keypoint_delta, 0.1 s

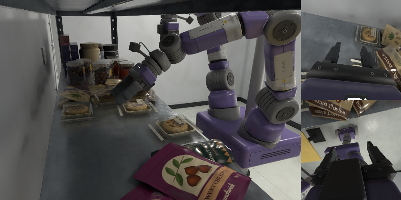R 76 137 984, 0 100 0, -32 0 95, 94. L -99 224 657, -75 61 -26, -32 0 95, 61. Camera 1549, 0 34 94, 100 -1 0

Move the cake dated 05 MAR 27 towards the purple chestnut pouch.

R500500500 L454502520497495501495494500
